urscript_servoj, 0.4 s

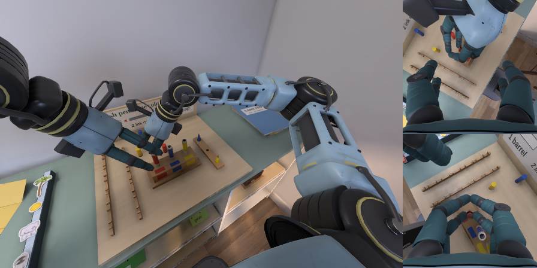R joints 104 51 -88 118 -81 63 -81, 458 -51 165, 28 50 -82, 87 -49 -1, 0, tips 19 -6 130, 19 7 130, -19 12 131, -19 -12 131. L joints 94 26 -60 113 -87 94 -62, 395 -17 233, 23 -39 -89, -87 -50 0, 112, tips 18 65 131, 19 -65 131, -19 -65 131, -19 65 131. Torso joints 583. Base. Camera 125 -44 471, 64 -38 -67, -51 -86 0
servoj([1.8195, 0.8843, -1.5275, 2.0629, -1.4079, 1.1028, -1.4084]) # right
rq_move(255) # right
set_thumb([0.019, -0.006, 0.130]) # right
set_index([0.019, 0.007, 0.130]) # right
set_middle([-0.019, 0.012, 0.131]) # right
set_ring([-0.019, -0.012, 0.131]) # right
servoj([1.6383, 0.4600, -1.0446, 1.9804, -1.5165, 1.6452, -1.0791]) # left
rq_move(0) # left
set_thumb([0.018, 0.065, 0.131]) # left
set_index([0.019, -0.065, 0.131]) # left
set_middle([-0.019, -0.065, 0.131]) # left
set_ring([-0.019, 0.065, 0.131]) # left
set_torso([0.583])
set_base([0.000, 0.000, 0.0000])

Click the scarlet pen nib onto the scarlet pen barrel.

servoj([1.7980, 0.8885, -1.5425, 2.0734, -1.4357, 1.0809, -1.4056]) # right
set_thumb([0.019, -0.004, 0.130]) # right
set_index([0.019, 0.004, 0.129]) # right
set_middle([-0.019, 0.005, 0.129]) # right
set_ring([-0.019, -0.006, 0.129]) # right
servoj([1.6381, 0.4598, -1.0450, 1.9795, -1.5167, 1.6451, -1.0798]) # left
set_base([0.000, 0.000, -0.0002])
